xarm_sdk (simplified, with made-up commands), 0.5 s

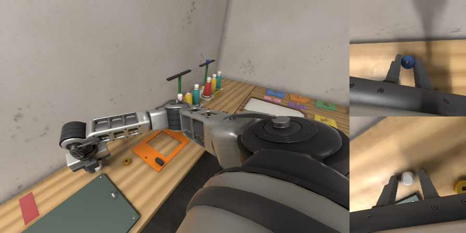R 508 -124 797, 25 -7 -97, -29 -96 0, 42. L 586 431 827, 45 -13 -88, -29 -96 0, 25. Base. Head -52 36. Camera 94 -69 1247, 50 -64 -59, -79 -62 0
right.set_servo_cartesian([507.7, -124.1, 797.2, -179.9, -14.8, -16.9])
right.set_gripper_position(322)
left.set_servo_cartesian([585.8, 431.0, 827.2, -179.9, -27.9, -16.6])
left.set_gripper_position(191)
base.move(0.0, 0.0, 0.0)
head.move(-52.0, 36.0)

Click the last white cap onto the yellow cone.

right.set_servo_cartesian([507.6, -124.0, 797.1, -179.9, -14.9, -16.9])
right.set_gripper_position(1)
left.set_servo_cartesian([585.8, 431.3, 827.0, -179.9, -27.8, -16.6])
left.set_gripper_position(3)
base.move(0.2, 0.1, 0.0)
